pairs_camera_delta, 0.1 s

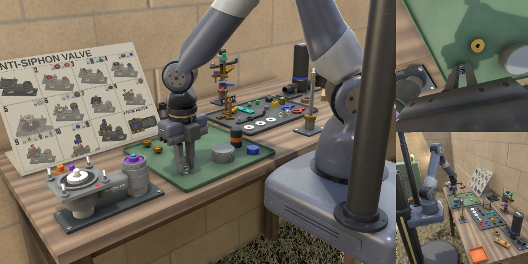R -31 79 925, 4 93 38, 79 -26 56, 18. Base. Camera 443, -4 -93 -37

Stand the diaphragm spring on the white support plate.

position x=-2 y=-12 z=-6 grip=-7 | base forward=+0 left=+0 turn_left=+0.0
